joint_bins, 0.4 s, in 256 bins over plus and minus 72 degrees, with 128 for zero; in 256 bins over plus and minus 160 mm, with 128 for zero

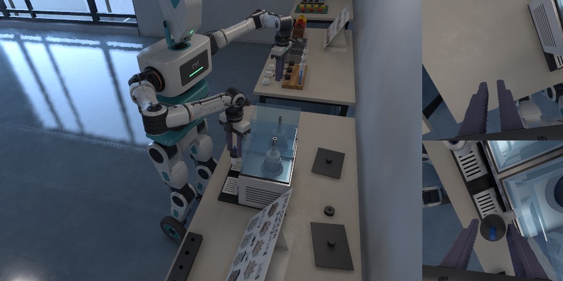R joints 99 39 -98 107 96 -86 -8, 435 -155 977, -1 0 -100, 97 -26 -1, 47. L joints 114 60 -95 106 106 -102 -133, 420 300 1100, 0 0 -100, 0 -100 0, 16. Torso joints 397. Base. Camera 922 -961 1809, -47 62 -63, 83 56 -6

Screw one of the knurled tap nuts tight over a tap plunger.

126 129 130 129 126 127 49 94 128 128 128 128 128 128 128 31 129 128 128 128
